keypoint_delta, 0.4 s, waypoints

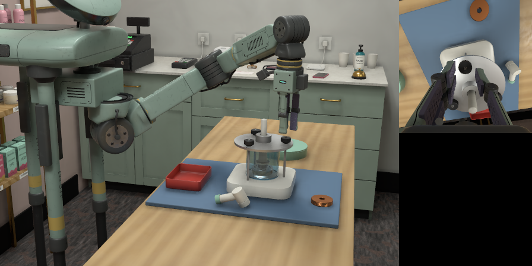R 228 370 1354, 0 100 1, -48 1 -88, 33. Base. Camera 564, 0 28 96, 100 0 0

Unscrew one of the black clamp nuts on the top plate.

R501530502500500497499499498
